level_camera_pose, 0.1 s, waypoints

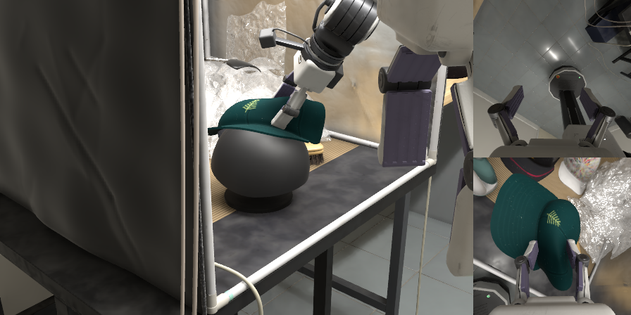R 70 319 968, -46 79 40, 7 -42 91, 52. L 93 135 247, 0 100 0, -3 0 100, 96. Camera 1266, -1 39 92, 100 3 0
R517580492454579540507458591052 L523534312500600500497500600096

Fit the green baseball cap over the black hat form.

R520573490454579540507458591052
